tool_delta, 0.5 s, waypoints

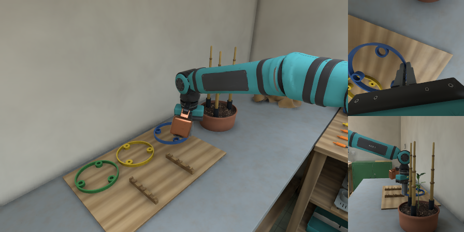R 48 517 761, 0 100 0, 98 0 -20, 4. Base. Camera 590, -1 50 87, 100 3 0

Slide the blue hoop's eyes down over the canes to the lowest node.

R531514296499500554496
